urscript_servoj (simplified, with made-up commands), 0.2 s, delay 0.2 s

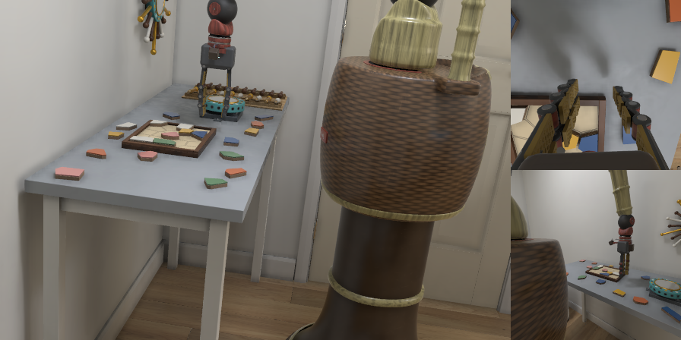R joints 34 32 28 101 2 19 66, 456 -285 67, 0 1 -100, -98 19 0, 48. Torso joints 309. Base. Camera 601 1467 457, -15 -94 -30, -99 13 10
servoj([0.5963, 0.5604, 0.4918, 1.7583, 0.0263, 0.3268, 1.1434])
rq_move(162)
set_torso([0.309])
set_base([0.000, 0.000, 0.0000])

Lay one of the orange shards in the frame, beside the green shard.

servoj([0.7705, 0.5191, 0.5303, 1.8194, 0.0273, 0.2704, 0.8624])
set_base([0.000, 0.000, 0.0001])
